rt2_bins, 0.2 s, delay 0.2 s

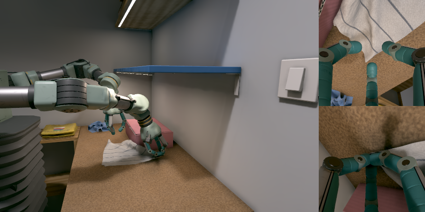R 728 -32 33, 42 4 -91, -64 72 -27, 0, tips 0 -8 144, 6 0 141, -9 4 143. L 536 151 94, 5 5 -100, -30 -95 -7, 36, tips 0 26 147, 22 -13 147, -22 -13 146. Base. Camera 529 -834 385, 23 96 -17, 97 -23 1

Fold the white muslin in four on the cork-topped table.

0 130 128 128 128 127 128 237 128 128 128 128 128 128 128 128 128 120 107 127 127 130 106 191 128 128 128 128 128 128 128 128 128 128 128 128
